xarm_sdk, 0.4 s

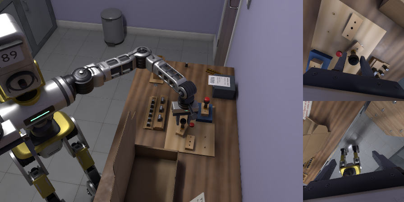R 374 -151 449, 0 0 -100, 0 -100 0, 110. L 381 517 80, 0 0 -100, -58 -81 0, 40. Base. Camera 876 -105 1057, -52 45 -73, 66 75 0
right.set_servo_cartesian([374.3, -151.2, 449.2, 180.0, 0.0, 0.0])
right.set_gripper_position(850)
left.set_servo_cartesian([380.6, 516.9, 80.4, -179.9, -0.2, -35.5])
left.set_gripper_position(312)
base.move(0.0, 0.0, 0.0)

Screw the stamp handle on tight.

left.set_servo_cartesian([380.5, 516.8, 80.3, -179.9, -0.2, -35.6])
left.set_gripper_position(3)
